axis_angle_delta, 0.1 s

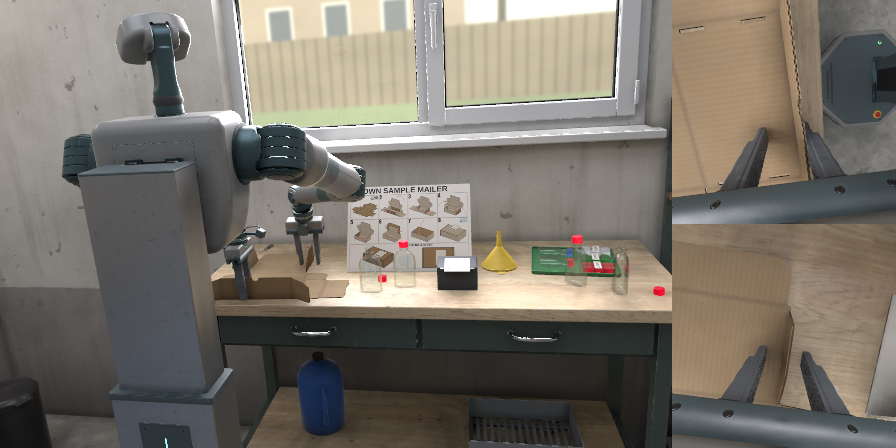R 759 -83 21, 18 1 -98, 5 -100 0, 50. L 470 52 16, -1 -5 -100, -100 -6 2, 48. Base. Camera -1142 -631 690, 94 22 -26, 20 -98 -8

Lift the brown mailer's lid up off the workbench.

right position: 0.2 0.0 -0.2; rotation: 0.27 0.96 0.11 0.1
left position: 0.1 0.0 -1.1; rotation: -0.32 0.94 -0.10 0.7; gripper: 4.9
base: 0.0 0.0 0.0
